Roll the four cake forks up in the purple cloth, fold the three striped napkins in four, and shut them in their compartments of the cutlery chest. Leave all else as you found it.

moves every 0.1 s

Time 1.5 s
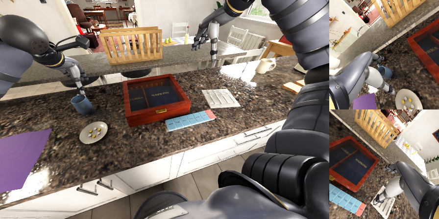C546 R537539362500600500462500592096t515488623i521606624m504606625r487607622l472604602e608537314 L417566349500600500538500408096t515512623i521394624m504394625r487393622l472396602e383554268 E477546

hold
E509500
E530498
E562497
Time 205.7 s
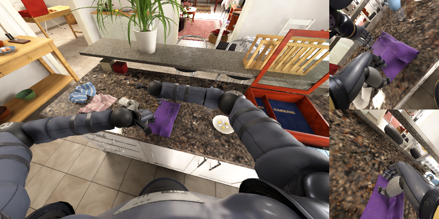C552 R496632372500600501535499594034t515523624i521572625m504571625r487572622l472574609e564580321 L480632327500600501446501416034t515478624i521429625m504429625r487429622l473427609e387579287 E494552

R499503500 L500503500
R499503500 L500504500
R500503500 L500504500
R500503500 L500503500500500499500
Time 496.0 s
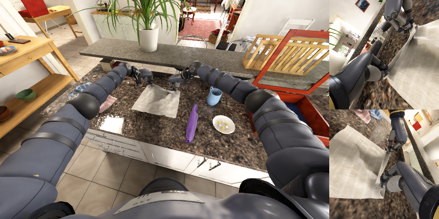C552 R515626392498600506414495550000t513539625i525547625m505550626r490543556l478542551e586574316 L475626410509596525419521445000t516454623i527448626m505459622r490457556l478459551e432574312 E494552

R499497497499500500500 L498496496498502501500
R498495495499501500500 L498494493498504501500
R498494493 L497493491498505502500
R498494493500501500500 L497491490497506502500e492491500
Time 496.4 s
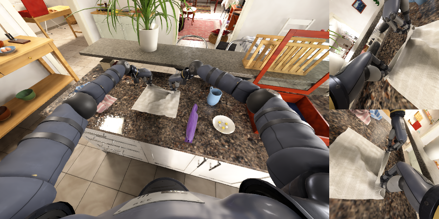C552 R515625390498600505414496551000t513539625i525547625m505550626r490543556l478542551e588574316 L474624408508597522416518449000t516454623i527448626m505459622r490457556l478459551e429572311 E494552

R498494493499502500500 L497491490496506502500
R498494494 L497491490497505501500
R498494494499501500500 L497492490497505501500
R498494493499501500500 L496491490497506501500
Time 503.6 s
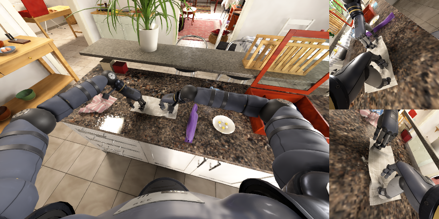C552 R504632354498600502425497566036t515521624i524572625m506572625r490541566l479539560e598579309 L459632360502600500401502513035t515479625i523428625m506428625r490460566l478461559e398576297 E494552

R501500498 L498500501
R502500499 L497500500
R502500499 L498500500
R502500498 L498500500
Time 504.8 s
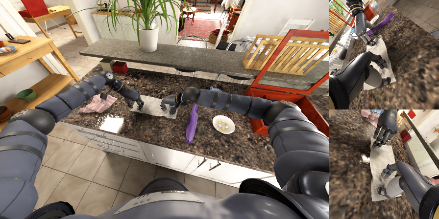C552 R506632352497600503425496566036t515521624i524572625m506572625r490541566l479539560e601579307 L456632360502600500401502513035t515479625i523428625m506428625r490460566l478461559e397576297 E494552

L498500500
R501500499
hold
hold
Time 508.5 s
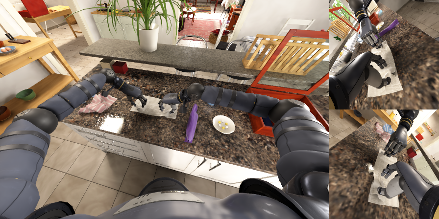C552 R504628350489599505409488541036t515521624i524572625m506572625r490541566l479539560e604576306 L462628360511599498401511513035t515478625i523428625m506428625r490460566l478461559e399577298 E494552

hold
hold
R500500500 L500499500500500499500
hold
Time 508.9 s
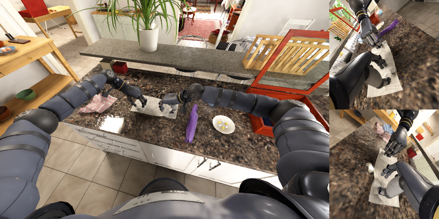C552 R504628350489599505409488541036t515521624i524572625m506572625r490541566l479539560e604576306 L462628361512599498402512513035t515478625i523428625m506428625r490460566l478461559e399577298 E494552

hold
R500501500 L500502499
R500503500 L500504499
R500506500 L500506500
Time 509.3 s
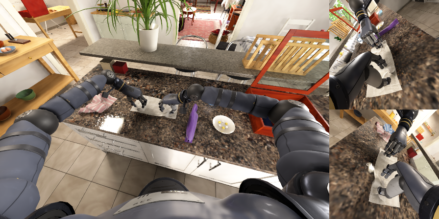C552 R504629350489599505409488541036t515521624i524572625m506572625r490541566l479539560e604577306 L462629360512599498402512513035t515478625i523428625m506428625r490460566l478461559e399578298 E494552

R500507500 L500507500
R500507500 L500507500
R499507500 L500507500
R499506500 L500506500501500500500
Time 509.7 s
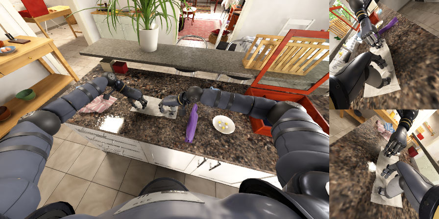C552 R504632350489599505409488541036t515521624i524572625m506572625r490541566l479539560e603578305 L462632360512599498402512513035t515478625i523428625m506428625r490460566l478461559e400579298 E494552

R500504500 L500504500
L499502500
hold
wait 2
R500501500
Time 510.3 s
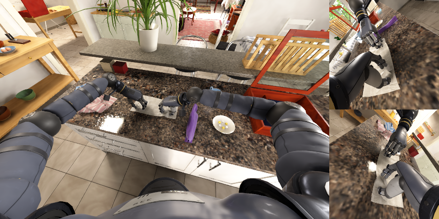C552 R504633350489599505409488541036t515521624i524572625m506572625r490541566l479539560e603579305 L462633361512599499402512513035t515478624i523428625m506428625r490460566l478461559e400580297 E494552

R500502500 L500501499
R499502500
R499502500 L500501500
R500503500
Rt500500501
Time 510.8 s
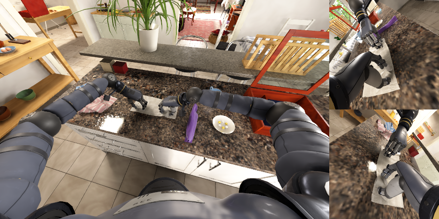C552 R503633350489599505409488541035t515522624i524572625m506572625r490541566l479539560e603579306 L462633361512599499402512513035t515478624i523428625m506428625r490460566l478461559e400580298 E494552

R501503499 L500502500
R501503499 L498502499
R502503498 L497501499
R503503498 L496501499
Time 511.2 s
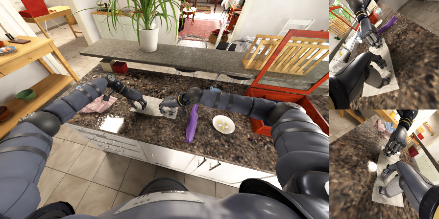C552 R504633349489599505409488541033t514524624i524572625m506572625r490541566l479539560e603579305 L461633360512599499402512513034t514477624i523428625m506428625r490460566l478461559e400580297 E494552

R503503498 L496502499t501501500
R504503498t501497500 L497502499
R504504498t501496500 L497502498t501502500
R504504498 L496502498
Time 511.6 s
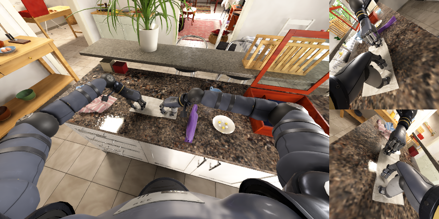C552 R505634349489599505409488541032t515525624i524572625m506572625r490541566l479539560e604579304 L460634360512599499402512513033t515476624i523428625m506428625r490460566l478461559e399580297 E494552

R503503498t501494501 L496502499t501503500
R503503498t501493501 L496502499t501504501
R504504498 L496502499t501505501
R504504497t501492501 L496502498
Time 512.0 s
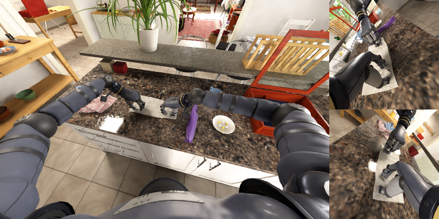C552 R506634348489599505409488541032t515525624i524572625m506572625r490541566l479539560e605579304 L458634359512599499402512513033t515476624i523428625m506428625r490460566l478461559e398580296 E494552

R504504497t501491501 L496502498t501506501
R504504498499500500500t501490501 L496502499t501506501
R504504498 L496503499t501507501
R504504498t501490501 L496503499
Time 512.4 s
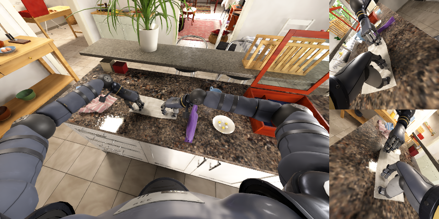C552 R507634347489599505409488541034t515523624i524572625m506572625r490541566l479539560e606578303 L457634359512599499402512513033t515476624i523428625m506428625r490460566l478461559e397580295 E494552

R504504498 L496503499
Lt501507501
Rt500491502
Lt502508501
Lt502508502
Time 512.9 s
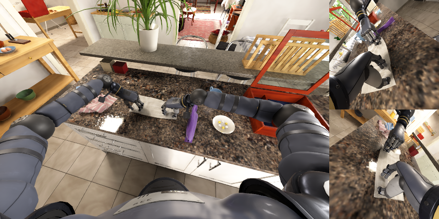C552 R508633347489599505409488541035t516522625i524572625m506572625r490541566l479539560e607578303 L456634358512599499402512513034t515477624i523428625m506428625r490460566l478461559e396580295 E494552

R501503500t500481500i500509500m500509500 L499500501t502513501i500496500m500496500
R501499500t500478499i500510500m500510500 L499494501t502514501
R501492500t500478498 L498486501t501512500m500496500
R501484500t500487498 L498477501500500500500t499502500
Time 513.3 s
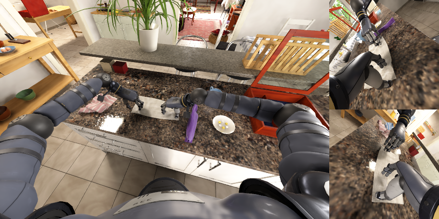C552 R508632347489599504409488541063t516503624i524581625m506581625r490541566l479539560e607577302 L456631358512599499402512513051t517490625i523424625m506424625r490460566l478461559e395579294 E494552

R497480502t500503500 L495473502499497501500t498494499
R493481505500499500500t499510501 L490475505499493502500t498492499
R489486509500498499500t500512501 L485478507500490502500
R485492512499497498500 L482480509500489502500t500497500
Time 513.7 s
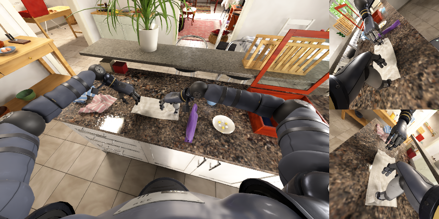C552 R505624349490599504409489539059t515508624i524582625m506582625r490541566l479539560e605575305 L452620360510600499401510504045t515484624i523424625m506423625r490460566l478461559e392574294 E494552

R483495514499496498500 L481481509500489501500e489486495
R483496513500497498500 L481482509500489502500
R484496513500497498500 L482482508499489502500
R484496513500497499500 L482481508499489502500
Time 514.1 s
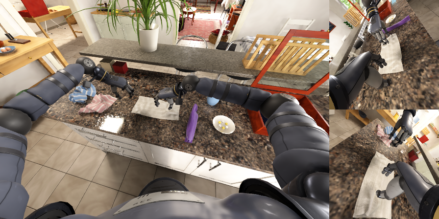C552 R498623355493600503407492535056t515511624i524582625m506582625r490541566l479539560e596574311 L444612364507600500401507487044t515483624i523424625m506423625r490460566l478461559e388569292 E494552

R484496514500497499500 L481481509500489502500
R484496513499497498500 L481481509500489502500
R484496513499497498500 L482482508500489502500
R484496513500497499500 L481482509500488502500
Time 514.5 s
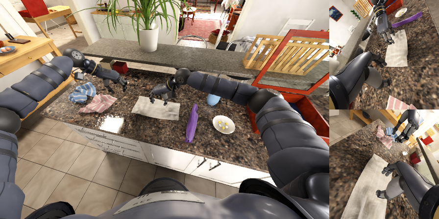C552 R491621360495600501405495530056t515511624i524582625m506582625r490541566l479539560e587573316 L435604368504600500404504471044t515483624i523424625m506423625r490460566l478461559e385564290 E494552

R486497512500497499500 L484484508500490502500
R489498509500498499500 L488487506500492502500
R493498506500499499500 L492492503500495501500
R497499502 L497496501
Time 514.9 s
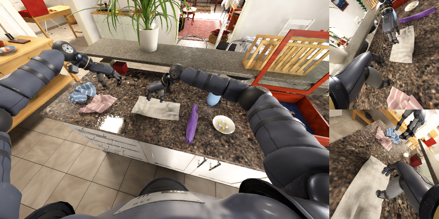C552 R486620365497600501404497527056t515511624i524582625m506582625r490541566l479539560e580573319 L430599371502600501409502459044t515483624i523424625m506423625r490460566l478461559e384561289 E494552

hold
hold
hold
R502509497500498500500e502501499
